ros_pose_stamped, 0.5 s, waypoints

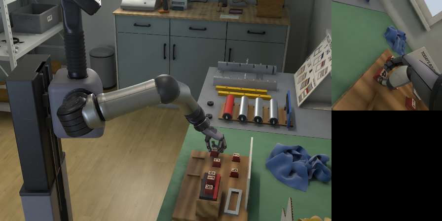R 535 103 52, 0 0 -100, 98 -20 0, 20, tips 13 23 104, 20 56 105, 6 56 105, -8 34 52. Base. Camera 329 -1302 951, 1 89 -46, 100 -1 0
pose: {position: {x: 0.5354, y: 0.1028, z: 0.0523}, orientation: {x: -0.773, y: -0.634, z: -0.001, w: 0.001}}
gripper: {position: 0.0202}
thumb: {thumb_x: 0.0129, thumb_y: 0.0234, thumb_z: 0.1040}
index: {index_x: 0.0199, index_y: 0.0565, index_z: 0.1048}
middle: {middle_x: 0.0058, middle_y: 0.0560, middle_z: 0.1046}
ring: {ring_x: -0.0083, ring_y: 0.0337, ring_z: 0.0522}
base: {forward: 0.0000, left: 0.0000, turn_left: 0.000}

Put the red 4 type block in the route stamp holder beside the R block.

pose: {position: {x: 0.5239, y: 0.0304, z: 0.1140}, orientation: {x: -0.776, y: -0.631, z: 0.016, w: 0.000}}
gripper: {position: 0.0057}
thumb: {thumb_x: 0.0137, thumb_y: 0.0315, thumb_z: 0.1025}
index: {index_x: 0.0195, index_y: 0.0530, index_z: 0.1041}
middle: {middle_x: 0.0055, middle_y: 0.0514, middle_z: 0.1032}
ring: {ring_x: -0.0083, ring_y: 0.0337, ring_z: 0.0489}
